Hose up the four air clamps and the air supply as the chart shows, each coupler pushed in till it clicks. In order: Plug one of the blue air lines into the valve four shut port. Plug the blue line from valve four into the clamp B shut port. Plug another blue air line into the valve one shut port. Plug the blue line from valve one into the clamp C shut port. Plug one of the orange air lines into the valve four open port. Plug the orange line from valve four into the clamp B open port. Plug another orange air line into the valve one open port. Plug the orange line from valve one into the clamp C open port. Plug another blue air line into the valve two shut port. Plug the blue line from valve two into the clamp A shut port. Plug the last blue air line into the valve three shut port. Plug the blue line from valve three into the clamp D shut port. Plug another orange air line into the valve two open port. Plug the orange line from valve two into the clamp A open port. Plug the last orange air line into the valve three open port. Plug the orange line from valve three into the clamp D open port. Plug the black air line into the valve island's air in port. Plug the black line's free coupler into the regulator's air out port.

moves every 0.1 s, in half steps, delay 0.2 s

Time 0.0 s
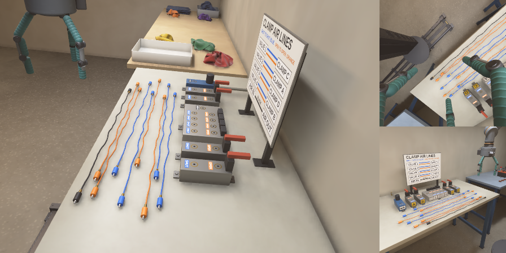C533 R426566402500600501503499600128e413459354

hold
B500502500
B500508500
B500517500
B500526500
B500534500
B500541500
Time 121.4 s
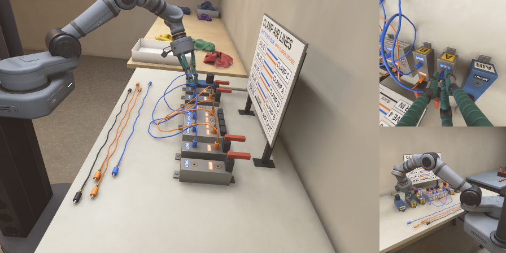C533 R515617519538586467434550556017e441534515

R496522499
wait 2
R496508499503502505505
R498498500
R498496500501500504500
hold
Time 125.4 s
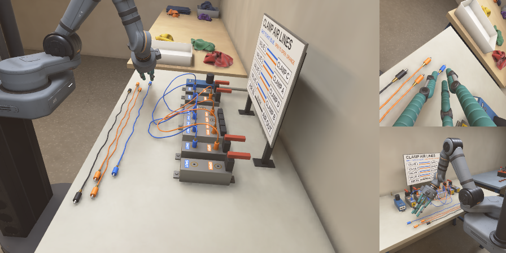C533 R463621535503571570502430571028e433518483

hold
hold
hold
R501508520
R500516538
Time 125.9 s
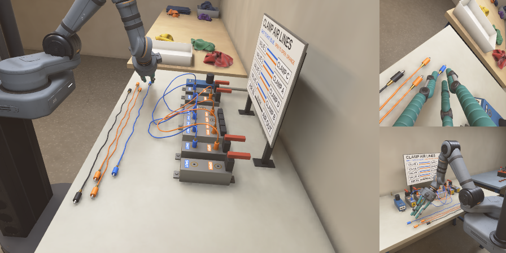C533 R464623536503571571503429571028e434519484

R499526544
R500532538
R501528520
R501522506500502498472
R500514500
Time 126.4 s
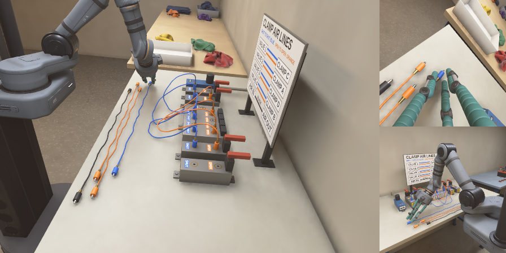C533 R464629545502571571503429571028e437524491

hold
hold
hold
hold
hold
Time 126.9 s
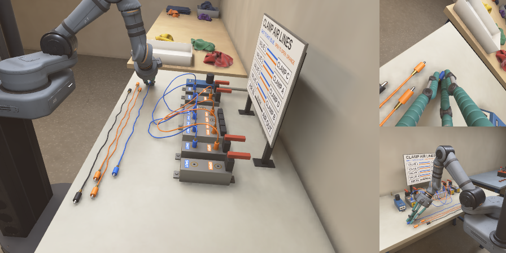C533 R464631545504570571503429570018e437525491

R500498498
R501482492498498500500
R505458485496498499500
R508436477488496496500
R511418471481490491500
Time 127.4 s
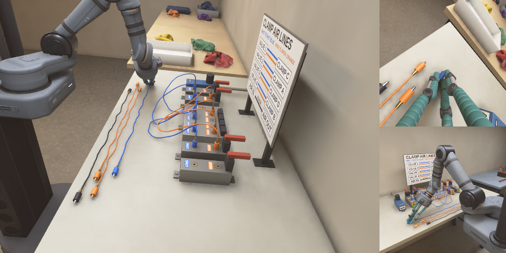C533 R464628544503571570502430571017e434522490

R512402465474486488500
R517392456468482487500
R526394441464482484500e431468489
R534400427462482484500e453482488
R543420412462482484500e482492487
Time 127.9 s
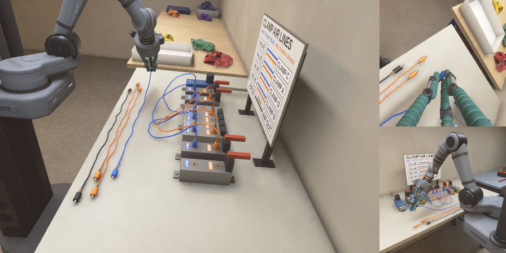C533 R467603534504585552487448585017e413507486

R556438398460480483500
R561458389460480485500
R564472383458482483500
R566484381460482483500
R566492381460480483500
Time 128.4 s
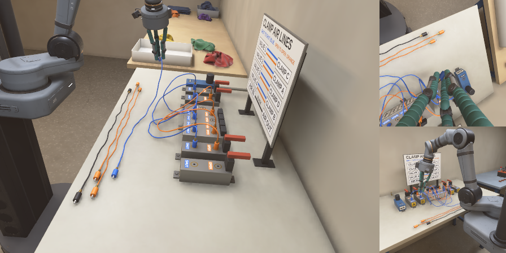C533 R480585508512597520467485593017e413506482

R567500379459480481500
R566504383461482481500
R564506385461482481500
R566510383461480481500
R566518383461480481500
